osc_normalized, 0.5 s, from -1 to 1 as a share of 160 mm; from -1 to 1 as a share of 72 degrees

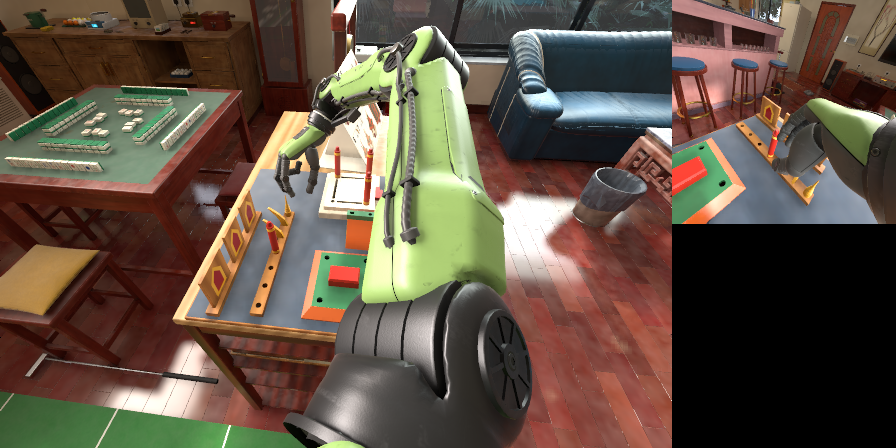R 397 -489 183, -18 33 -93, 65 75 14, 27, tips 15 26 125, 23 68 126, 6 68 126, -10 40 66. Base. Head -62 46. Camera 72 -71 606, 34 -61 -72, -88 -48 -1

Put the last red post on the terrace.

[0.199, 0.450, -0.252, -0.115, -0.055, 0.095, 0.43, 0.000, 0.000, 0.000, 0.000, 0.000, 0.000, 0.000, 0.000, 0.000, 0.000, 0.000, 0.000, 0.000, 0.000, 0.000, 0.000, 0.000]
